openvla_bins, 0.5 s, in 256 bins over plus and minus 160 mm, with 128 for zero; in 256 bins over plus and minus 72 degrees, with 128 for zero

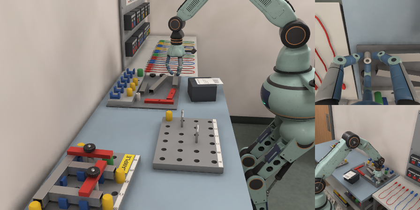R 98 -173 1556, 0 92 40, -60 32 -73, 23, tips 0 -19 147, 17 10 147, -17 10 147. Base. Camera 1370, 0 -91 -41

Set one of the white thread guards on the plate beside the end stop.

128 128 128 128 128 128 0 128 132 127 124 125 127 131 126 128 128 128 128
